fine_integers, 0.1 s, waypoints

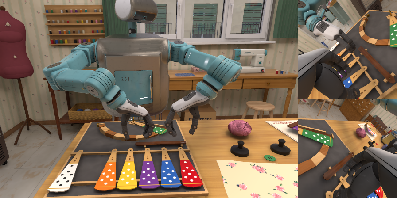R 540 23 75, -1 1 -100, -24 97 1, 47, tips 15 14 125, 21 75 126, 4 76 125. L 580 172 105, 1 0 -100, 0 100 0, 41, tips 15 -19 124, 21 -75 125, 4 -75 125. Base. Camera 1112 49 385, -95 3 -30, 3 100 -1
53963,2349,7483,3823,-31147,-198,4666,1533,1356,12457,2100,7485,12559,399,7559,12515,57982,17212,10488,-23,31350,-9,4130,1534,-1877,12385,2107,-7481,12531,419,-7534,12512,0,0,0

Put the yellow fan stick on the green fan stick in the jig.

59279,835,7155,858,-31372,-21,4147,1535,1900,12429,2102,7268,12512,397,7437,12469,58025,17328,10482,28,31471,-35,4165,1549,-1852,12386,2103,-7391,12543,421,-7553,12518,-4,37,3
